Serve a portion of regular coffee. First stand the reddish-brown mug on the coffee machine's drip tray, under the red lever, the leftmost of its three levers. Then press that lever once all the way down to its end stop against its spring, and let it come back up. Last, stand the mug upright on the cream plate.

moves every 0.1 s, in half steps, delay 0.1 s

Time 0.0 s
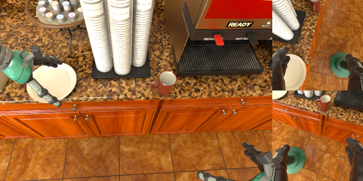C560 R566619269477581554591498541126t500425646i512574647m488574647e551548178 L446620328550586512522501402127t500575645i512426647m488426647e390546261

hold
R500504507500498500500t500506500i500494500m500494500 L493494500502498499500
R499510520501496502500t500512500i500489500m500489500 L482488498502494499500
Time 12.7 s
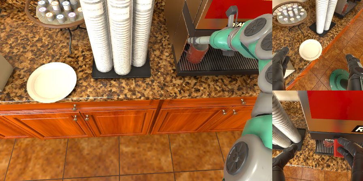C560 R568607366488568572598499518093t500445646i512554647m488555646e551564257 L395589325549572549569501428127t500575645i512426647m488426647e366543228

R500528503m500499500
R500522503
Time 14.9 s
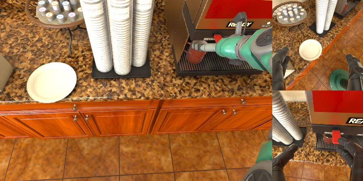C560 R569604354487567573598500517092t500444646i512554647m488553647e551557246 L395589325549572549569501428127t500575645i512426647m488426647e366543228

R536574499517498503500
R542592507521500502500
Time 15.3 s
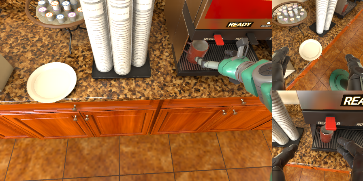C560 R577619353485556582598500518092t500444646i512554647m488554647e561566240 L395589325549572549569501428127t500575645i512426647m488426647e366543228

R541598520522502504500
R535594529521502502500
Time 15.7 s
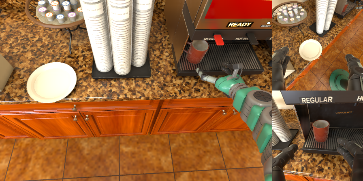C560 R585640358483541590598500518092t500444646i512554647m488554647e575589240 L395589325549572549569501428127t500575645i512426647m488426647e366543228

R497546551
R495520535503502498500
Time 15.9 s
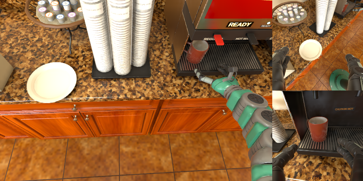C560 R587648364483537591598501518092t500444646i512554647m488554647e575598247 L395589325549572549569501428127t500575645i512426647m488426647e366543228

R497506520 L500500500
hold
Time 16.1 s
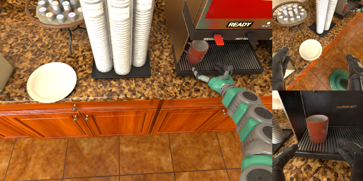C560 R586651368483536592598500518092t500444646i512554647m488554647e574601251 L395589325549572549569501428127t500575645i512426647m488426647e366543228

hold
hold
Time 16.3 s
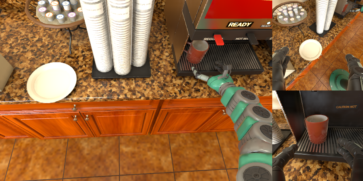C560 R586651369484536592598500518092t500444646i512554647m488554647e573602252 L395589325549572549569501428127t500575645i512426647m488426647e366543228

hold
hold
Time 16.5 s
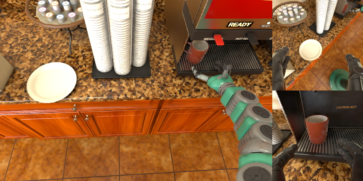C560 R586651369484536592598500517092t500444646i512554647m488554647e573602252 L395589325549572549569501428127t500575645i512426647m488426647e366543228

R496502515t500505500i500496500m500496500
R494504533
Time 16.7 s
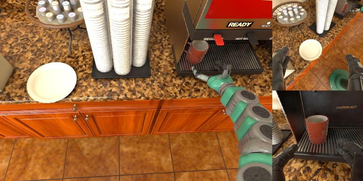C560 R586651369484536592598500517092t500445646i512554647m488554647e573602252 L395589325549572549569501428127t500575645i512426647m488426647e366543228

R492510555i500496500m500496500
R492512572i500499500m500499500
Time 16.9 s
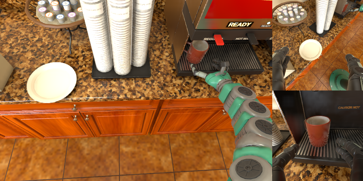C560 R585651374483536592598500518085t500448646i512551647m488551647e571603256 L395589325549572549569501428127t500575645i512426647m488426647e366543228

R487512578t500509500i500493500m500492500
R486506571t500501500i500498500m500499500
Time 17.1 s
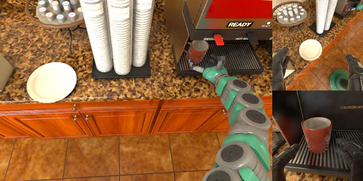C560 R584653383483536592598500518083t500449646i512550647m488550647e568606264 L395589325549572549569501428127t500575645i512426647m488426647e366543228

R490502556t500505500i500494500m500494500
R493504539t500496500i500502500m500502500
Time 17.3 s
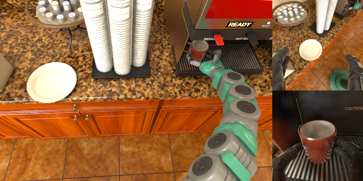C560 R582654390483537591598500519077t500453646i512547647m488547647e564610272 L395589325549572549569501428127t500575645i512426647m488426647e366543228

R497500520t500497500m500502500
Rm500503500
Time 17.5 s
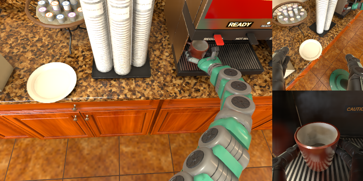C560 R582654393483536592598500518078t500452646i512548647m488547647e562613276 L395589325549572549569501428127t500575645i512426647m488426647e366543228

R501500502
hold
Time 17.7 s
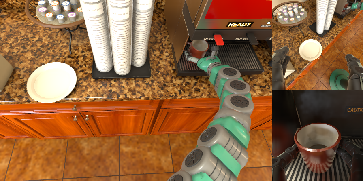C560 R582654394484536592598500518081t500450646i512549647m488548647e562613276 L395589325549572549569501428127t500575645i512426647m488426647e366543228

hold
hold
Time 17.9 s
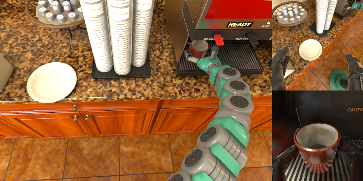C560 R582654394484536592598500518081t500450646i512549647m488549647e562613277 L395589325549572549569501428127t500575645i512426647m488426647e366543228

Rt500506500i500496500m500496500
hold
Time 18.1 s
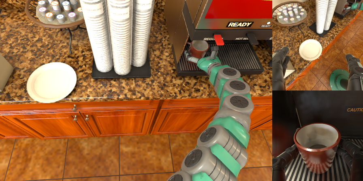C560 R582654394484536592598500518081t500450646i512549647m488549647e562613276 L395589325549572549569501428127t500575645i512426647m488426647e366543228

Ri500496500m500496500
Rt500497500i500500499m500495500
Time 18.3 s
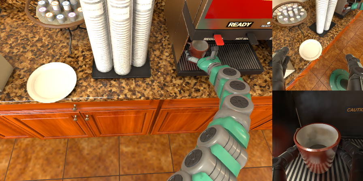C560 R582654394484536592598500517074t500455646i512546647m488546647e562613276 L395589325549572549569501428127t500575645i512426647m488426647e366543228

Rt500497500m500500499
Rt500509500i500492500m500492500
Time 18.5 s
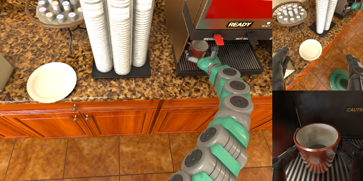C560 R582654394484536592598500517075t500453646i512546646m488545647e562613276 L395589325549572549569501428127t500575645i512426647m488426647e366543228

Rt500521497i500484499m500485498
Rt500528495i500478498m500478498
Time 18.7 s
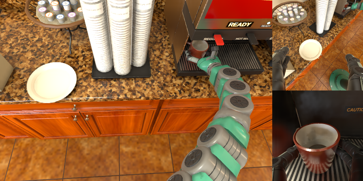C560 R582654394484536592598500517072t500455646i512545646m488544647e562613276 L395589325549572549569501428127t500575645i512426647m488426647e366543228

R499496498
R501488494t500529493i500475496m500475496
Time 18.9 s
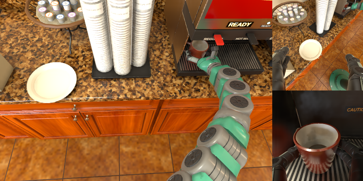C560 R582654394484536592598500517070t500456646i512544646m488543646e562613277 L395589325549572549569501428127t500575645i512426647m488426647e366543228

R504482485
R509484467
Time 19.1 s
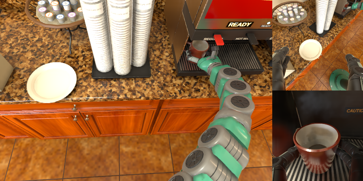C560 R582653393484536592598500517070t500457645i512544646m488543647e562612276 L395589325549572549569501428127t500575645i512426647m488426647e366543228

R513486442
R514488419
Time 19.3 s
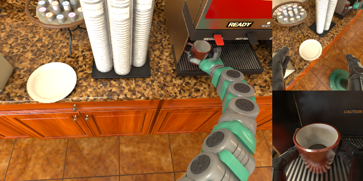C560 R583651388484536592599499517070t500457645i512544646m488543647e563610273 L395589325549572549569501428127t500575645i512426647m488426647e366543228

R516492405
R518492397
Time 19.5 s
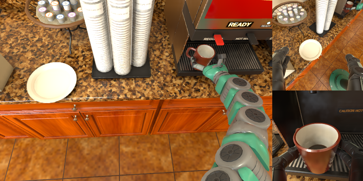C560 R584650379485535592599499517070t500457645i512544646m488543647e567605264 L395589325549572549569501428127t500575645i512426647m488426647e366543228

R518490401
R515490414
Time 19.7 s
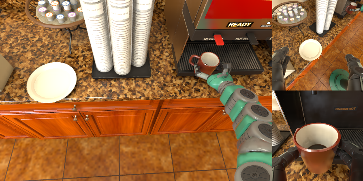C560 R587650368485535592599499516070t500457645i512544646m488543647e572602252 L395589325549572548569501428127t500575645i512426647m488426647e366543228

R513494432
R509494454
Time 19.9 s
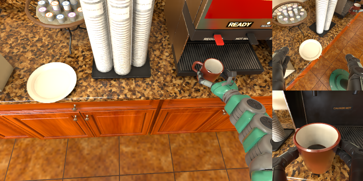C560 R588649359485535592599499516070t500457645i512544646m488543647e576599242 L395589325549572549569501428127t500575645i512426647m488426647e366543228

R507498475
hold
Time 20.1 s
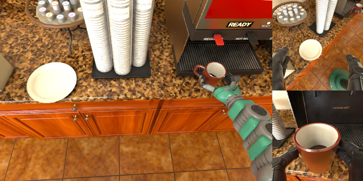C560 R589648355485535592599499517070t500457645i512544646m488543647e579598237 L395589325549572549569501428127t500575645i512426647m488426647e366543228

hold
hold
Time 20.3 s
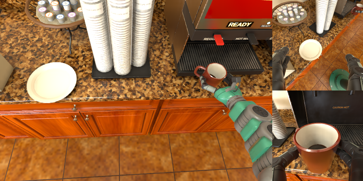C560 R589648354484536592598499517070t500457645i512544646m488543647e579598236 L395589325549572549569501428127t500575645i512426647m488426647e366543228

hold
hold
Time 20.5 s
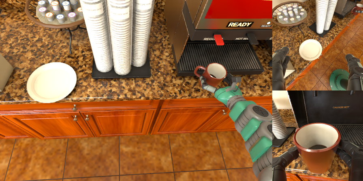C560 R589648354484536592598500518070t500457645i512544646m488543647e579598236 L395589325549572549569501428127t500575645i512426647m488426647e366543228

hold
hold
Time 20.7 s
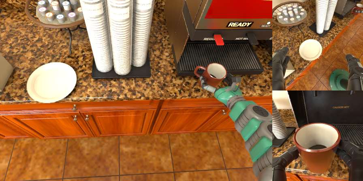C560 R589648354484536592598500518070t500457645i512544646m488543647e579598236 L395589325549572549569501428127t500575645i512426647m488426647e366543228

hold
hold
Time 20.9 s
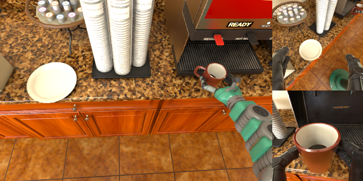C560 R589648354484536592598500518070t500457645i512544646m488543647e579598236 L395589325549572549569501428127t500575645i512426647m488426647e366543228

R490498500500498500500
R477500499500496500500
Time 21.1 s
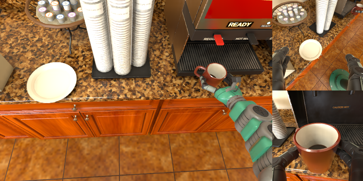C560 R589648354484536592598500518070t500457645i512544646m488543647e579598236 L395589325549572549569501428127t500575645i512426647m488426647e366543228

R456502500500494500500
R436502499500490500500
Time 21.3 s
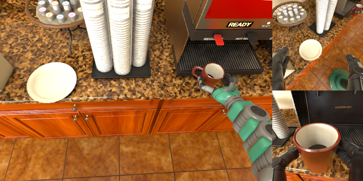C560 R585649354482536592598500519070t500457645i512544646m488543647e579598236 L395589325549572549569501428127t500575645i512426647m488426647e366543228

R413502498501484502500
R401500499501482502500
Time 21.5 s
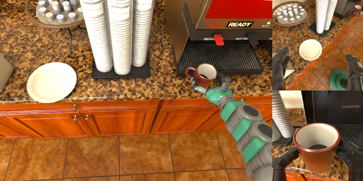C560 R577649354478536591597500523070t500457645i512544646m488543647e578598235 L395589325549572549569501428127t500575645i512426647m488426647e366543228

R397502499498478501500
R394506499498476501500
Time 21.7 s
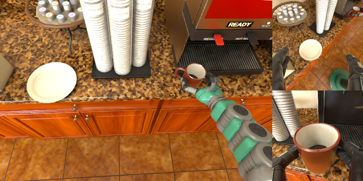C560 R565649354472535589595500530070t500457645i512544646m488543647e576598235 L395589325549572549569501428127t500575645i512426647m488426647e366543228

R396508498500476500500
R394506499500474500500
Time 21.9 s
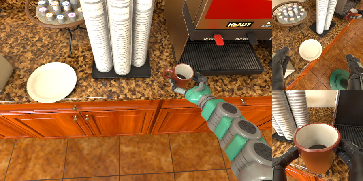C560 R553650354464536586592500538070t500457645i512544646m488543647e573597237 L395589325549572549569501428127t500575645i512426647m488426647e366543228

R395504501500474500500
R395504501500474500500
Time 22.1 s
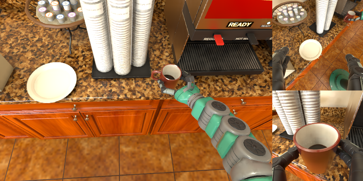C560 R542651354456536582588500547070t500457645i512544646m488543647e571597239 L395589325549572549569501428127t500575645i512426647m488426647e366543228

R395506501500476500500
R395506501498478501500
